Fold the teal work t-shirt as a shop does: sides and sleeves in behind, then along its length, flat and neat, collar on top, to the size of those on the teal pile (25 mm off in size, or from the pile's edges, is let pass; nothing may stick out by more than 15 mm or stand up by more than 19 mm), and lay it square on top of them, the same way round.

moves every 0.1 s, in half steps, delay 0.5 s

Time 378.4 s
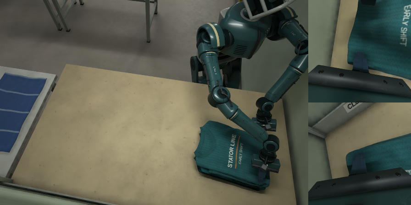C562 R630764284501580440406522528000e575709369 L643764333518580442412539526000e671673409

R500502500 L500502500
R500506500 L500508500
R500508500 L500508500e507508497
R500506500
L500502500
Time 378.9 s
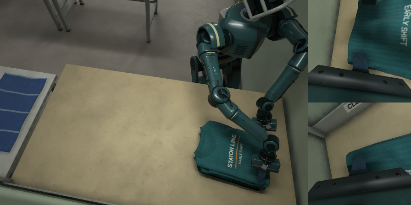C562 R630764284501580440406522528000e575709369 L643764333518580442412539526000e668671410

hold
hold
hold
L500502500
L500504500e513510496
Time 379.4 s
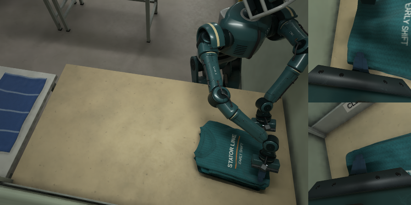C562 R630764284501580440406522528000e576710369 L643765334518580442412539526000e669672410

R504504499 L502506498e519512495
R506504499 L505504497e517512495
R508504499 L507502497e517508496
R509504497 L509504497e517508496
R510502498 L510504498e517508496
R510502498 L509502497e517510496
R510502498 L507502497e516508498
R509502497 L507504497e515512496
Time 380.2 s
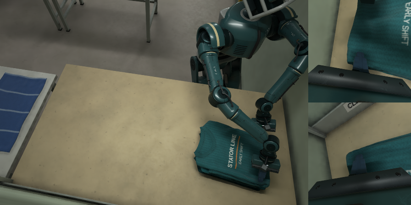C562 R631764284501580440406522528000e576710369 L644766333518580442412539526000e672674409

Le507508497
L504502499
hold
hold
R504502499498500498500 L507502497
